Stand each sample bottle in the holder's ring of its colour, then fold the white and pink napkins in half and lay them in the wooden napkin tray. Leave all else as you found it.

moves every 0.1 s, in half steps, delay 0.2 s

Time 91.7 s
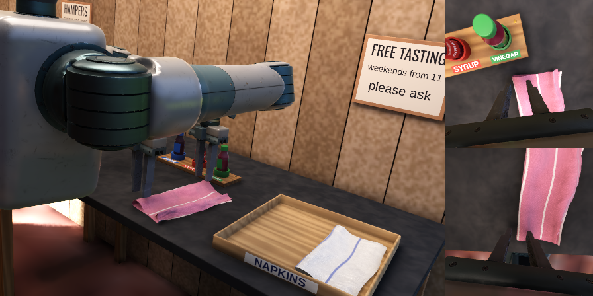C516 R457616512500600499572500431036e528527471 L499616555500600499572499431036e418537578

hold
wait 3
R501498496
L501498496
R501498496
hold
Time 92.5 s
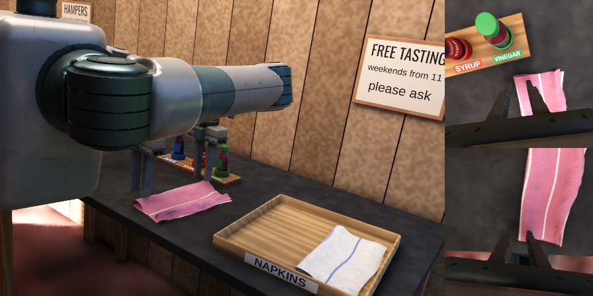C516 R457617512500600500572500431036e528527472 L498616555500600500572500431036e417537579

hold
hold
R500510494501496499500 L499508504500498500500
R499522493501494499500 L497520511500494500500
R499532493 L496530513
R499534493500496500500 L496534510501496499500
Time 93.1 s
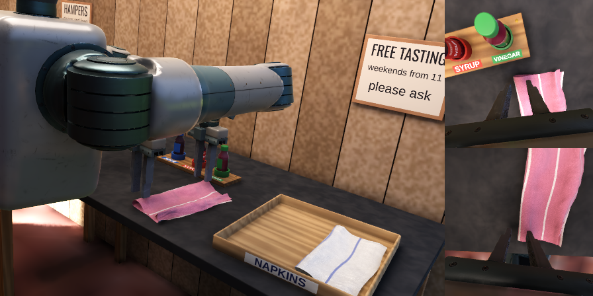C516 R457618512500600500573500432036e528528472 L498618556500600499573500432036e417538578

R499532496 L497532506
R499528496 L499530501
L499520499
R500510497
hold
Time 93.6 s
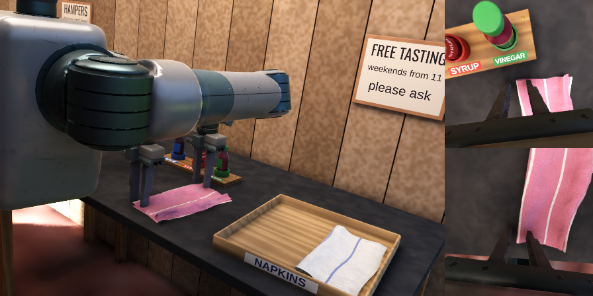C516 R457624512500600500575500433036e528532472 L498624557500600500574500433036e417541578

hold
R501504499500500500464 L500502500500500500464
hold
hold
R499504499
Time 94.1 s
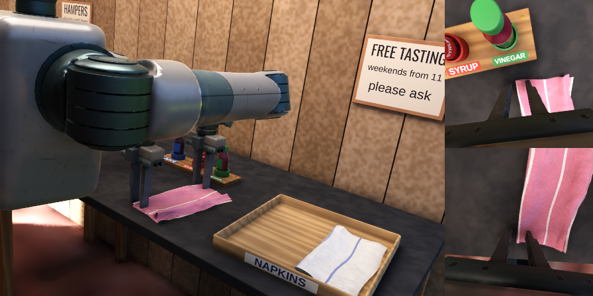C516 R457624511501600500575499433003e528532472 L498624557501600500574499433006e417541578

hold
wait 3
R499478499 L494484500
R499450499 L496456499
R500410497e510438493 L496416499e501482501
R500380494e510418490 L500378494e506436503
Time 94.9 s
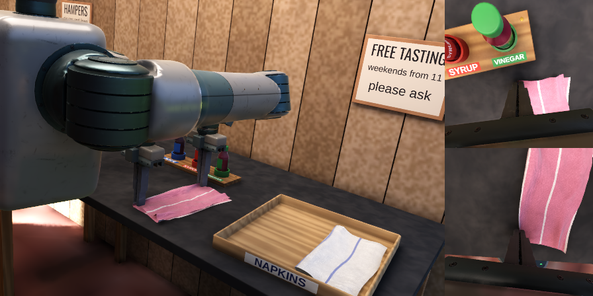C516 R457623512500600500575500433002e528531472 L498623557501600499574499433002e416540579

R500360494 L500358494e504420504
R500354494 L501350496
R499354496 L500354497
R500360497 L500360497
R500382497 L500382497
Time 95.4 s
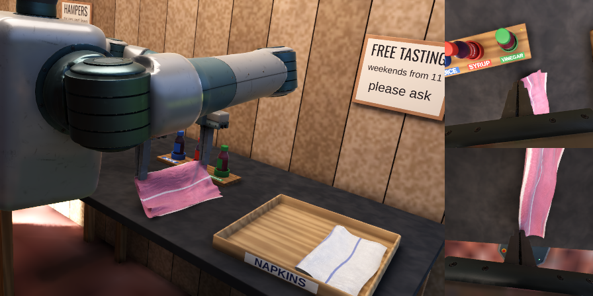C516 R457599511500600501574500433002e529514470 L498599557501600500574499433002e416526579

R500410497 L500408494
R499444496 L500444494
L500470497
hold
R500496497
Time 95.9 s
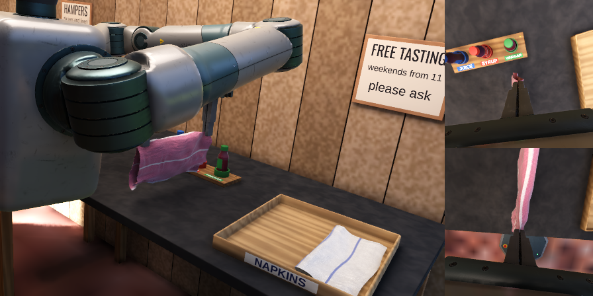C516 R457580511500600500575500433002e529504467 L498580557501600500574499433002e416518579

hold
hold
hold
B502497497
B508488489
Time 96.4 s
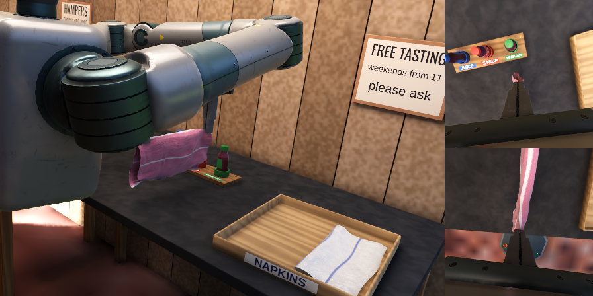C516 R457579511500600500575500433002e529503467 L498579557501600500574499433002e416518579

B517475478
B524463467
B528456460
B530453457
B529454459
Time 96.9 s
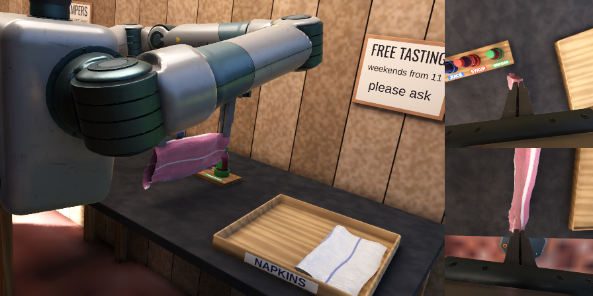C516 R478579504501600500569499428002e550504450 L522579546501600499569499428002e449518572

B525460464
B519470472
B512483483
hold
hold
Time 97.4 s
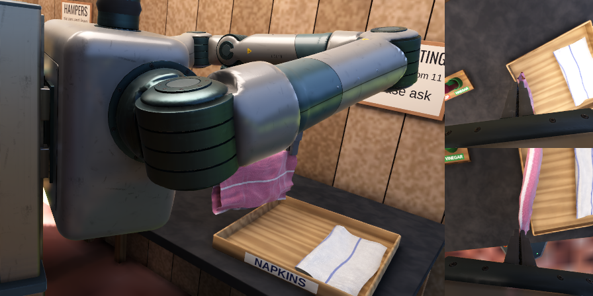C516 R513579485500600500559500419002e574503428 L563579522500600500559500419002e487518560

hold
hold
R506500494501500501500
R506498494 L504500493501500501500
hold
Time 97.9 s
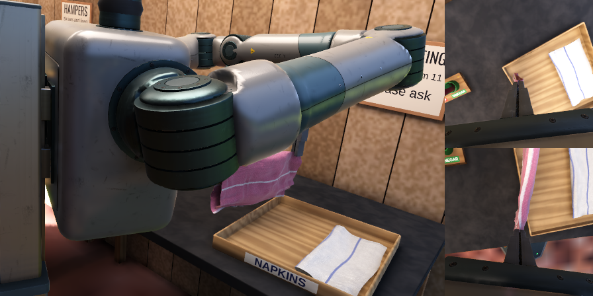C516 R512579486501600500559499419002e574503428 L562579522501600499559499419002e487518560

hold
R496498499
hold
hold
L501498496
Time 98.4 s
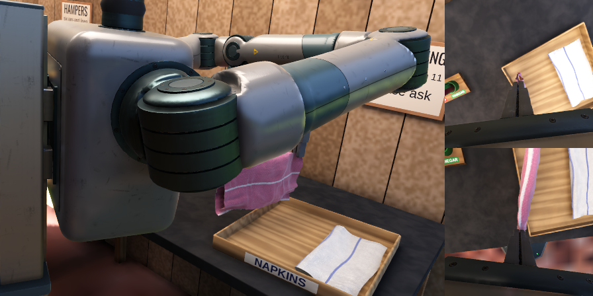C516 R513579486500600500559500419002e574504427 L563579522500600500559500419002e487518560

hold
hold
hold
R503498492504496504500 L494498500504496504500
R504496484510490510500 L491500503510490510500
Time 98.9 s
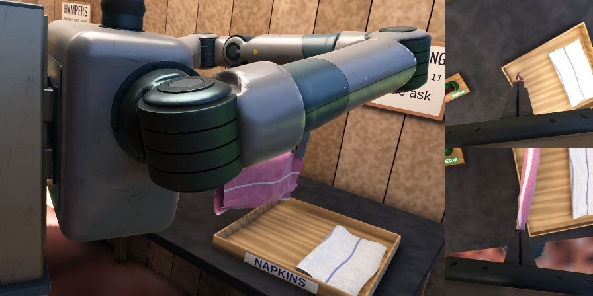C516 R513579486500600500559500419002e574504427 L563579522500600500559500419002e487518560

R510496476517482517500 L486500505517482517500
R516496471521476521500 L482502507522476523500
R519498465525472526500 L476504510525472526500e547468468
R520502466527472527500 L474504511527472527500e549458464
R520506466526472530500 L473502512528470529500e547448460
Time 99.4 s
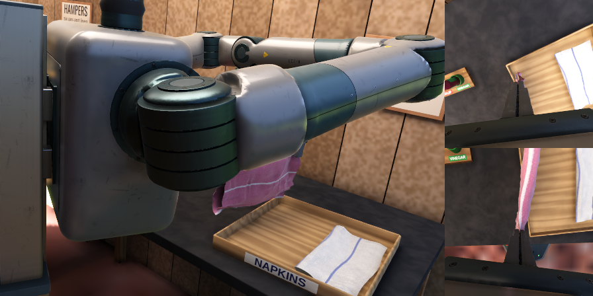C516 R515579483491599509566512426002e584509416 L561580523491599508566512426002e493515557

R522510468525470529500 L472502511528470529500e553450454
R520522469525472529500 L473514507527472527500e556458451
R519540471525476526500 L479530501525478526500e559472448
R520568472520484523500 L492560494521484521500e564508451
R523590475514492517500 L507586487514492517500e568538453
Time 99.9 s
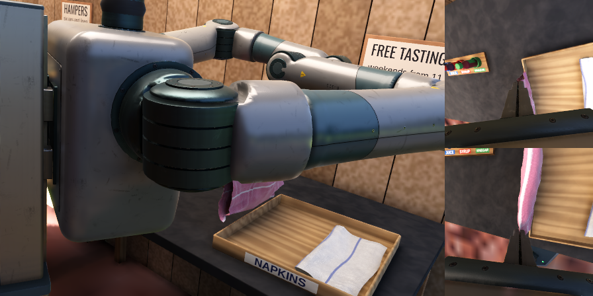C516 R519581477469593522574538444002e596526396 L556582526470593522574537444002e502506548

R534596472510498513500 L527594476510496513500
R544592465507500510500 L544590468507500510500
R554584461507500507500 L554582461507500507500
R559576457506500506500 L560576458506500506500
R559570457 L560570458
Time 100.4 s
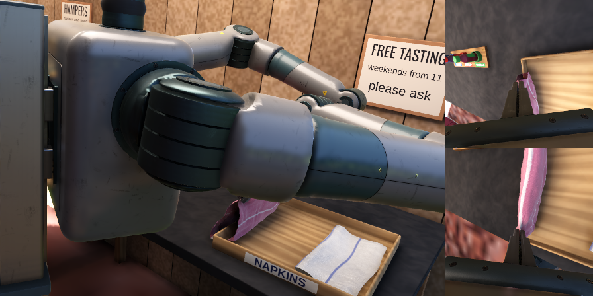C516 R526598471458586528572551452002e599546378 L560598522458586528572550452002e516515538

R557564458 L559564460
R557560461 L557560461
R556556463 L554556461
R556552463 L553550462
R551544464e498514446 L551544464
